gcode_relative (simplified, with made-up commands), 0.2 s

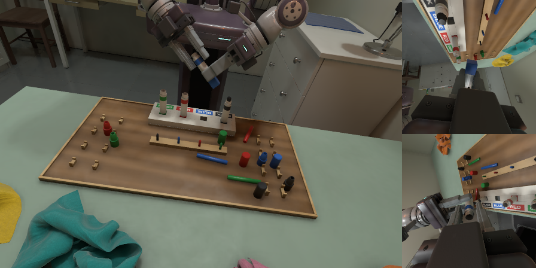R 394 6 232, 25 72 -65, 1 -67 -74, 34. L 404 41 205, 13 -70 -71, 96 -9 27, 20. Base. Camera 941 51 465, -75 -1 -66, -12 99 12

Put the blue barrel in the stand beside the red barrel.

T1 G91 G1 X0.0 Y0.0 Z0.0 A0.0 B0.0 C0.0 S0.3
T2 G91 G1 X0.0 Y0.0 Z0.0 A0.0 B0.0 C0.0 S0.2
